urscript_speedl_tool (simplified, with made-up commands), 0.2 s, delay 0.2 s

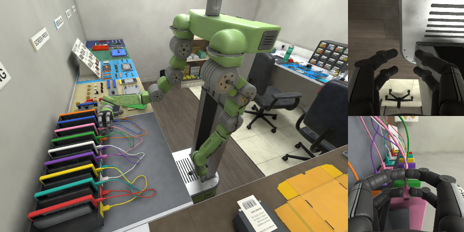R -327 567 578, 26 0 -97, -1 -100 0, 0, tips 18 -7 130, 18 5 130, -18 12 129, -18 -12 130. L 246 1033 600, 25 96 9, -35 0 94, 30, tips 18 23 147, 18 -23 147, -18 -23 147, -18 23 147. Base. Camera 1495, 3 63 78, 100 -4 0

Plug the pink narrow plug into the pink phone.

right: speedl(in_tool([-0.023, 0.002, 0.005, 0.00, 0.00, 0.00]), a=5)
right: rq_move(254)
right: set_thumb([0.000, 0.000, 0.000])
right: set_index([0.000, 0.000, 0.000])
right: set_middle([0.000, 0.000, 0.000])
right: set_ring([0.000, 0.000, 0.000])
left: speedl(in_tool([0.000, 0.000, 0.000, 0.00, 0.00, 0.00]), a=5)
left: rq_move(194)
left: set_thumb([0.000, 0.000, 0.000])
left: set_index([0.000, 0.000, 0.000])
left: set_middle([0.000, 0.000, 0.000])
left: set_ring([0.000, 0.000, 0.000])
set_base([-0.002, 0.000, 0.00])
